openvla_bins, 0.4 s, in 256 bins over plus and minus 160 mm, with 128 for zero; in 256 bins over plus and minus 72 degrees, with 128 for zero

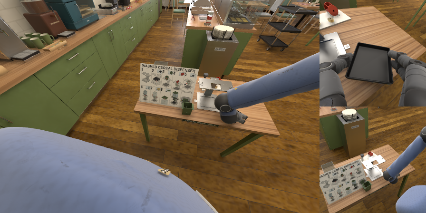R 509 44 751, 61 -2 80, 69 51 -51, 100, tips 0 -66 176, 15 52 178, -15 62 178. Base. Camera 685, 0 -62 -78

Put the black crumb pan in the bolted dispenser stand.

79 123 119 132 111 103 144 128 130 128 128 127 128 128 127 129 128 128 128
